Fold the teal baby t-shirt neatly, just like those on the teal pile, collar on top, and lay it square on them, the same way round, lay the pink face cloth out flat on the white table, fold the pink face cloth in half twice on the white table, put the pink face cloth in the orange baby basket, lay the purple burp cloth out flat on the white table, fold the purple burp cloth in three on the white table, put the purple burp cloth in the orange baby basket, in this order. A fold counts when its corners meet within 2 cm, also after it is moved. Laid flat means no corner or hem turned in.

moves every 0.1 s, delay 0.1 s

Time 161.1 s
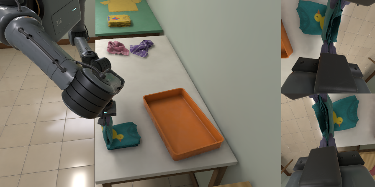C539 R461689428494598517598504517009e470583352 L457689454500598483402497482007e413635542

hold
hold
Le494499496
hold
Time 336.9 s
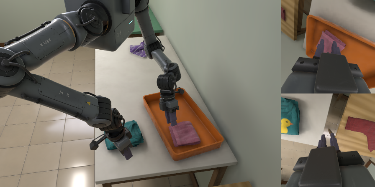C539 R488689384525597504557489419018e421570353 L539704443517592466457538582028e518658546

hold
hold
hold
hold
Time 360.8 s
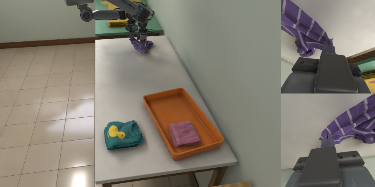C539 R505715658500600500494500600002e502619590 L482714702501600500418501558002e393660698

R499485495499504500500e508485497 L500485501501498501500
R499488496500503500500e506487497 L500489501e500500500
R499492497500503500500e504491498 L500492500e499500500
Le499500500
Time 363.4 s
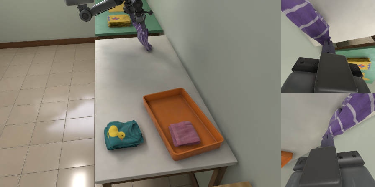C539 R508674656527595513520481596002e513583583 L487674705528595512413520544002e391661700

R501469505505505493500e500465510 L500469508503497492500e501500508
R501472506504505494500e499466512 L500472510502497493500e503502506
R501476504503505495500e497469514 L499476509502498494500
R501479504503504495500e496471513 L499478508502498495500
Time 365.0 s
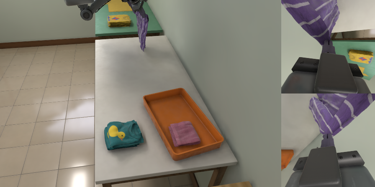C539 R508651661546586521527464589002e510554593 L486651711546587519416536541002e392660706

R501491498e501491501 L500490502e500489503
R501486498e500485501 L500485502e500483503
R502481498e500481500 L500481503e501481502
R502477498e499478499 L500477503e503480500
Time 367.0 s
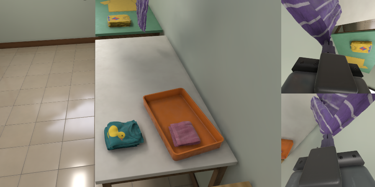C539 R508608661546586521527464589002e510513592 L486608711546586519416536540002e393620705

R501484498e501482501 L499484503e498480503
R501488498e501485503 L500488503e495481504
R501493498e501490502 L500493503e496487504
L499498502
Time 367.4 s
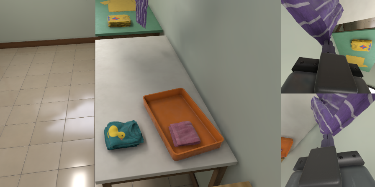C539 R508601661546586521527464589002e510505593 L486601711546586519416536541002e392611706

hold
hold
R502500498 L500500503
hold
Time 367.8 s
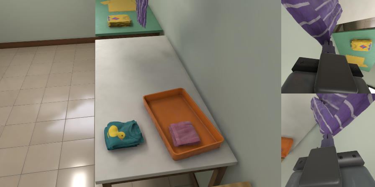C539 R508601661546586521527464589002e510504593 L486601711546587519416536541002e392610706

hold
hold
hold
hold
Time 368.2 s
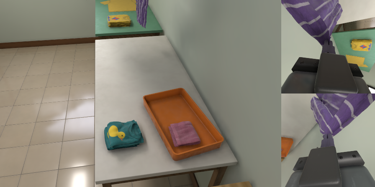C539 R508601661546586521527464589002e510504593 L486601711546587519416536541002e392610706

hold
hold
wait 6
B497493495
B492481487
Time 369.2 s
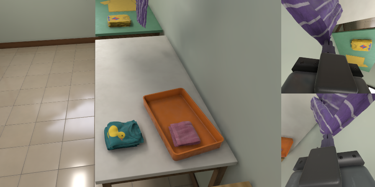C539 R508601661546586521527464589002e510504593 L486601711546587519416536541002e392610706

B486468478
B481458471
B478451466
B477446462
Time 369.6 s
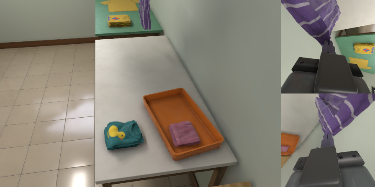C539 R509601636547586518534464587002e507504572 L491601687548587516419536547002e396610692

B476445461
B476446462
B478451466
B482458471
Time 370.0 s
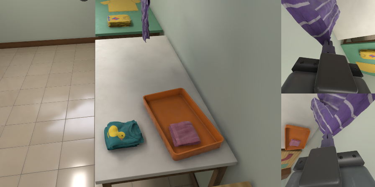C539 R507601595549586512544464582002e497504533 L495601648549587510425536556002e401610665

B486468477
B491479485
B496491493
hold
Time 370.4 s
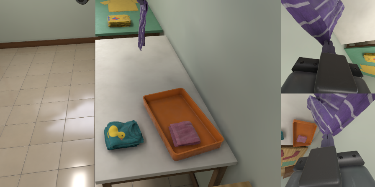C539 R504601574550586509549464579002e489504509 L496601628550587507429536560002e403610648

hold
hold
hold
hold
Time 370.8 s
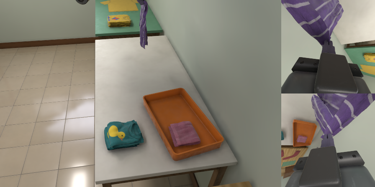C539 R504601575550586509549464579002e489504509 L496601629550587507429536560002e403610648

R500500500500500500500 L500500500500500500500
R500503500 L500503500
R500509499e500508501 L500509501e500508501
R501516499e500515501 L500516502e502516500
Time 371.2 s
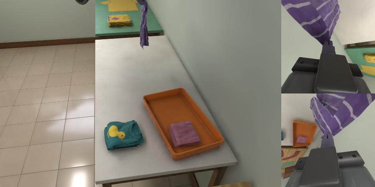C539 R504602575550586510549463579002e489504508 L496601628550586506429537561002e403610648

R500521498e500521500 L500521501e501521501
R501525499e501524501 L500525501e499521503
R501526499e501525502 L500526502e498521504
R500523499e501523501 L500523502e499521502
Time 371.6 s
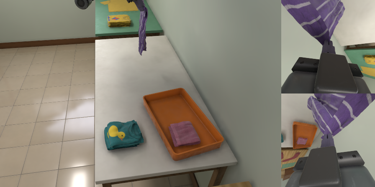C539 R504611575550586510549463579002e489512509 L496611628550586506429536561002e402618648

R500522498e501522501 L500523501e500520501
R500521498e500521500 L500521501e500520501
R500521499e500520501 L500520502e501520501
R501521499e500521501 L501520502e501520501
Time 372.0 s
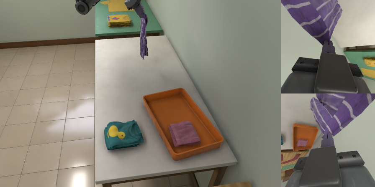C539 R504622575550586510548463579002e489524509 L496622628550586506429537561002e402630648

R501521498e500521500 L500521501e501520501
R500522498e500521501 L500522501e500520501
R500521499e500521501 L500521502e500520501
R500521499e501521501 L500521502e500520501
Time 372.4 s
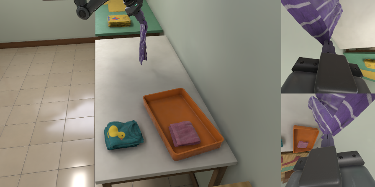C539 R504630575550586510549463579002e489531509 L496630628550586506429537561002e402637648

R501521499e500521501 L500521501e500520501
R500521498e500521500 L500521501e501520501
R500517498e499518500 L500518502e503520499
R500512499e499513500 L500512502e504517497
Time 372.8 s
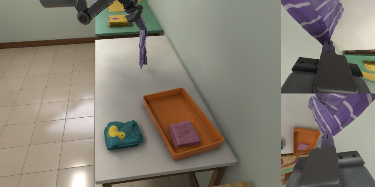C539 R504639575550586510549463579002e489540509 L496639628550586506429536561002e402646648

R501506499
hold
L501501501
hold
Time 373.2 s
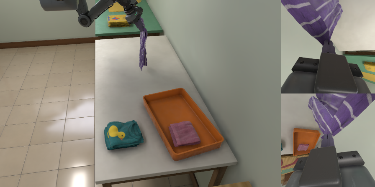C539 R504640575550586510548463579002e489543508 L496640628550586506429537560002e403650647

hold
hold
hold
hold
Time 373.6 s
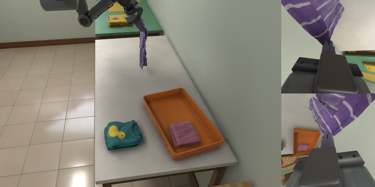C539 R504640575550586510549463579002e489543508 L496640628550586506429537560002e403650647

hold
hold
hold
hold
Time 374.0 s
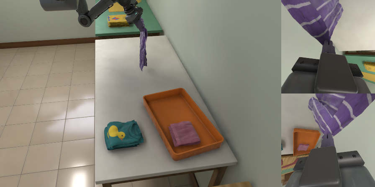C539 R504641575550586510549463579002e489543508 L496640628550586506429537560002e403650647

hold
hold
hold
hold
